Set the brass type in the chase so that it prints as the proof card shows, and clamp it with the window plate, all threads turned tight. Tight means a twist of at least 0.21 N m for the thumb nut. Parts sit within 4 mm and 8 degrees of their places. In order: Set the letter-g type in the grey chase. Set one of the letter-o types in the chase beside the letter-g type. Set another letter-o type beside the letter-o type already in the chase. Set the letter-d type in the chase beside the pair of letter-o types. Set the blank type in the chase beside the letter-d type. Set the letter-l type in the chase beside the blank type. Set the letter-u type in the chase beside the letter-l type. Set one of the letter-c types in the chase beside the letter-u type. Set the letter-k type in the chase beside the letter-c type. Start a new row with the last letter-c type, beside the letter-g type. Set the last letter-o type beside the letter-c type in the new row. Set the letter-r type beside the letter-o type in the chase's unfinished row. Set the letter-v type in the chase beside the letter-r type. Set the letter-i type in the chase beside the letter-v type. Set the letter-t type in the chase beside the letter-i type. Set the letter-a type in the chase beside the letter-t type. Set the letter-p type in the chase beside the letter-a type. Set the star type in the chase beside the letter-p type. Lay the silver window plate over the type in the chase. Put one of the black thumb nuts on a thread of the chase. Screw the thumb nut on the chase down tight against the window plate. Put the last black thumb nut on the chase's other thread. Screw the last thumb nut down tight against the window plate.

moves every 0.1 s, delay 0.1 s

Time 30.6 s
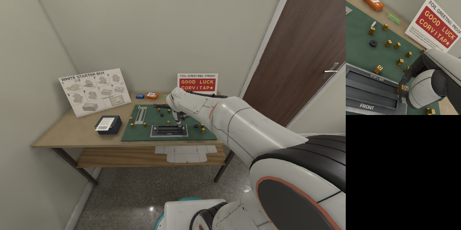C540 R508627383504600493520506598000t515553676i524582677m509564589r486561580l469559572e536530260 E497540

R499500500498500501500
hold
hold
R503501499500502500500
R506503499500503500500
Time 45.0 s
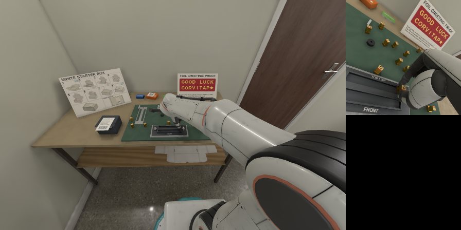C540 R508630383510599503527494596000t516553676i524581677m509564589r486561580l469559572e537530259 E497540

R503505499
hold
hold
R502502499
R502500499
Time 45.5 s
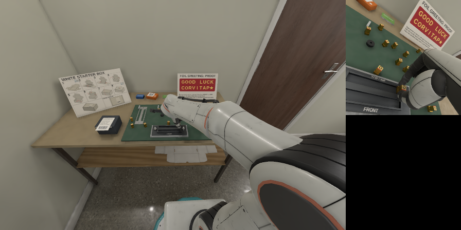C540 R508630383509600503527494596000t516553676i524582677m509564589r486561580l469559572e537530258 E497540

R502496499
R501492500499500500500
R499492501496500501500
R496495502493500503500
R495497502492500503500
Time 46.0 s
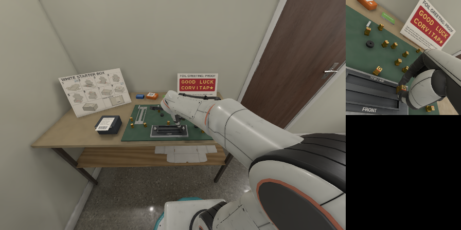C540 R508627383507600498528500596000t516553676i524582677m509564589r486561580l469559572e537530259 E497540

R496498502492500503500
R498499501495500502500
hold
R500499499
hold
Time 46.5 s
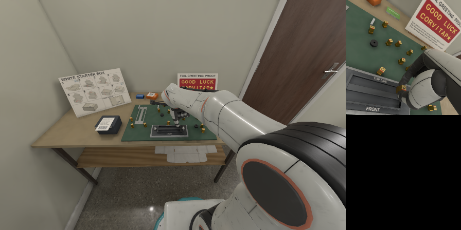C540 R506627383504599490527509596000t516553676i524582677m509564589r486561580l469559572e535530263 E497540

Rt505513496
hold
R502500500
R505502500500499500500
R506504499500498500500
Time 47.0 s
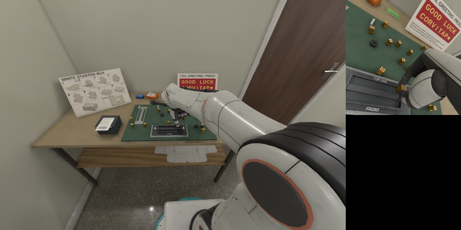C540 R507628384504599490527508596000t516553676i524582677m509564589r486561580l469559572e535530263 E497540

R504504499
R502503499
R501501500
R501500501
R500500502
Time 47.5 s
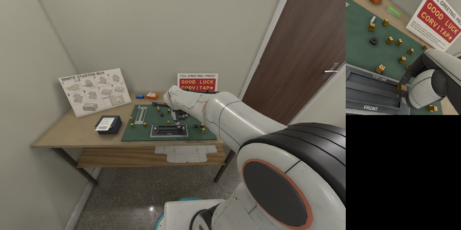C540 R508629384504599490526508596000t516553676i524582677m509564589r486561580l469559572e535530263 E497540

R500500502
R501500501
R501501499503500499500
R501502497507500497500
R501503496508500495500
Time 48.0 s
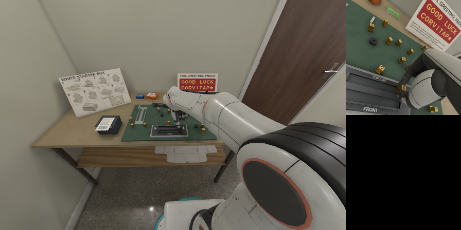C540 R508630384506600495526504597000t516552676i524581677m509564589r486561580l469559572e536530262 E497540

R501502496508500495500
R502503497506500497500
R503504498503500500500
R504505499501500502500
hold
